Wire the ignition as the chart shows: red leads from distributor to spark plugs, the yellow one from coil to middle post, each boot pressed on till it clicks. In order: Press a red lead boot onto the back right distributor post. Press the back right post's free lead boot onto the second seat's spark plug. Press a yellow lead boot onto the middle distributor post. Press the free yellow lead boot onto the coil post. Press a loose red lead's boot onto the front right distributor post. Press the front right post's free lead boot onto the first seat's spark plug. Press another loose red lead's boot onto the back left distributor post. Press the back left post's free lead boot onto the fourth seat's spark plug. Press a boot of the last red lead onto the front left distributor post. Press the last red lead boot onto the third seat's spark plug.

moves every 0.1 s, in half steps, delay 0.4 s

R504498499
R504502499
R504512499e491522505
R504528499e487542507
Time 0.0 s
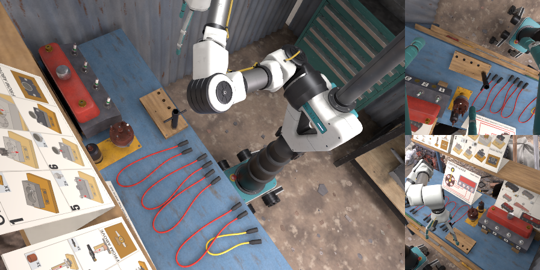C565 R518704436500600500547500412175t500404700i583548700m417548700e527659348

R502546499e483562506
R502560499e480574505
R501568497e479578505
R503568497e480576503
R501560497e480570503
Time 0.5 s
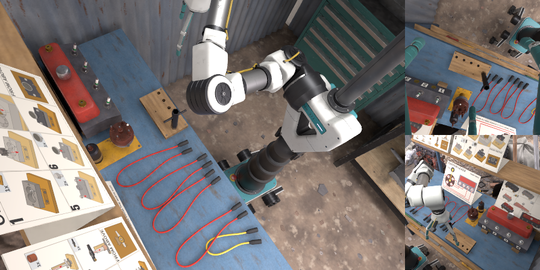C565 R518707436500600500547500412175t500404700i583548700m417548700e526662348

R502548499e482558504
R504544499e482556504
R504544499e483552506
R504548499e482556504
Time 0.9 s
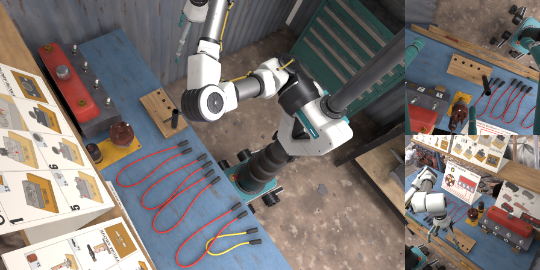C565 R518718436500600500547500412175t500404700i583548700m417548700e523674348

R504552499e479560505
R504548501e479558505
R504542501e477554508
R504530501e482544509
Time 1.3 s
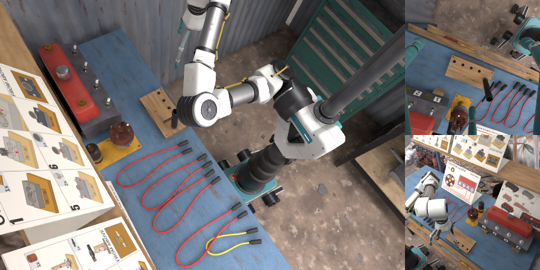C565 R518726436500600500547500412175t500404700i583548700m417548700e521683349

R506516500e486528507
Re491516505
hold
hold
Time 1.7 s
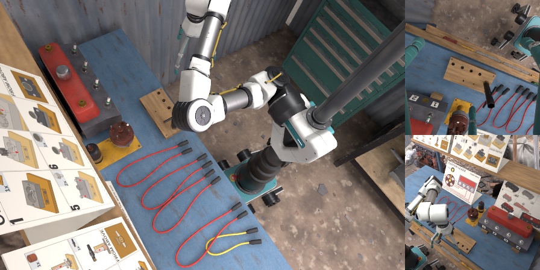C565 R518735436500600500547500412175t500404700i583548700m417548700e518692349

hold
hold
hold
R517482500506508492500t500505500i496498500m504498500e508492493
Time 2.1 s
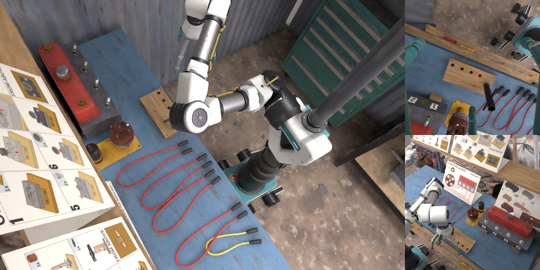C565 R518737436500600500547500412175t500404700i583548700m417548700e517695349

R532464501515518482500t500510500i491495500m509495500e514488486
R552442503523528469500t500512500i490494500m510494500
R565428505528536460500t500511500i491495500m509495500
R570422505533540455500t500511500i491495500m509495500
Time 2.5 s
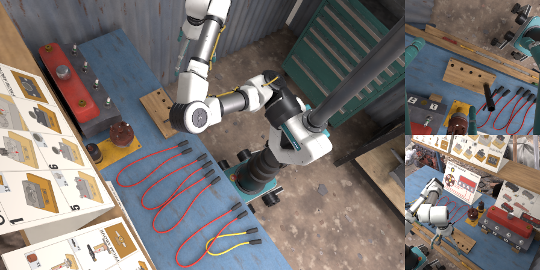C565 R518737436500600500547500412175t500404700i583548700m417548700e517696349

R568420501535542454500t500511500i491495500m509495500
R566418496535544454500t500511500i491495500m509495500
R563416486535544456500t500511500i491494500m509494500
R556414478538544457500t500511500i491494500m509494500
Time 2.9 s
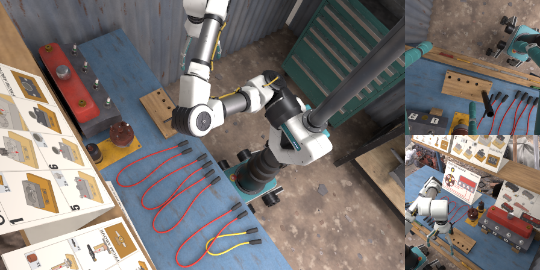C565 R524731437512599508538503407155t500416700i573542700m427542700e519695347

R550414468539544459500t500511500i490494500m510494500
R542412458541546460500t500511500i490495500m510495500
R537412449542546462500t500511500i490495500m510495500
R533414444542548464500t500512500i490494500m510494500e479550520
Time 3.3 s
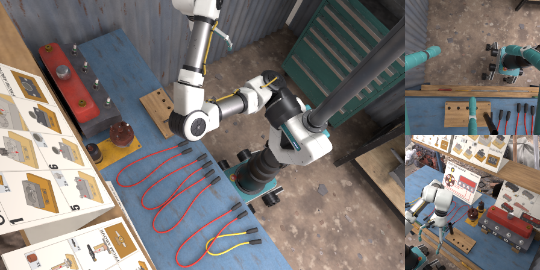C565 R538716438543588521514517402123t500433700i559534700m441534700e516702347

R532416440541548466500t500512500i490494500m510494500
R529418439541550466500t500512500i490494500m510494500
R528422439540552469500t500512500i489494500m511494500
R525428445539554472500t500512500i489494500m511494500e461542571
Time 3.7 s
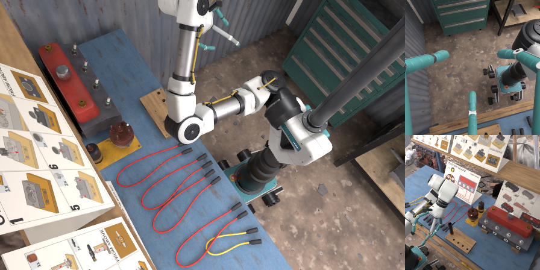C565 R547700432567570525495538408093t500449700i547527700m454527700e513711349

R524434449536556477500t500512500i489494500m511494500e459536582
R521444452536560481500t500506500i495497500m505497500
R516452456535562484500t500503500i495497500m505497500
R510462456533564486500t500504499i495497499m505497499
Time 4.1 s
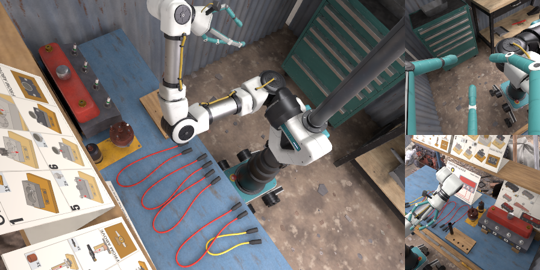C565 R553685422584550519480561423062t500465700i533519700m467519700e509718353

R503472459532564489500t500511497i487493496m513493496e469520611
R494484460533562491500t500501499i497498499m503498499e467544660
R486494460533560493500t500495501i503502501m497502501e475562708
R478510461532558495500i506503502m494503502e494570750
